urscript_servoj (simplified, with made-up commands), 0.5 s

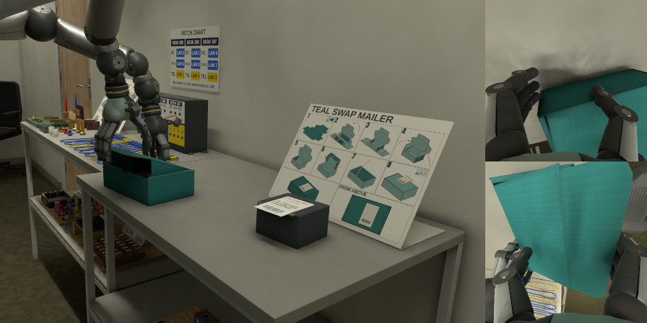R joints 116 7 -119 99 -60 12 -2, 535 0 131, 16 1 -99, -98 -6 -17, 116, tips 0 -66 145, 23 69 145, 0 68 145, -23 68 145. L joints 100 12 -127 62 -48 29 -129, 687 81 60, 7 -23 -97, -16 -96 21, 85, tips 0 51 145, 23 -51 147, 0 -51 147, -23 -51 147. Torso joints 751. Base. Camera 19 -1036 367, 65 72 -22, 75 -66 4
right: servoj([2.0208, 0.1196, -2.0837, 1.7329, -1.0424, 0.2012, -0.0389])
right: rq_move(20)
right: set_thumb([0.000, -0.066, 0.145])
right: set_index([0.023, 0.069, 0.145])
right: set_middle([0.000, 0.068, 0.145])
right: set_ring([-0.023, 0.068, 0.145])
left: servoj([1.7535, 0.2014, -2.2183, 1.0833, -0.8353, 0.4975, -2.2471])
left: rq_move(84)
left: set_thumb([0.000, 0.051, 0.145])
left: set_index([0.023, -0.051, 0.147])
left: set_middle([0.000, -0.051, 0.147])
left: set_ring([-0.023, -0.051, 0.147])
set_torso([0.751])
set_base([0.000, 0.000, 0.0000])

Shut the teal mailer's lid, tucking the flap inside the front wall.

right: servoj([1.9858, 0.0953, -2.1191, 1.6405, -1.0104, 0.1395, -0.0878])
right: rq_move(38)
right: set_index([0.023, 0.059, 0.148])
right: set_middle([0.000, 0.060, 0.148])
right: set_ring([-0.023, 0.059, 0.148])
left: servoj([1.7547, 0.2026, -2.2183, 1.0930, -0.8336, 0.4996, -2.2557])
left: rq_move(74)
left: set_thumb([0.000, 0.056, 0.144])
left: set_ring([-0.023, -0.052, 0.147])
set_base([0.000, 0.000, 0.0003])
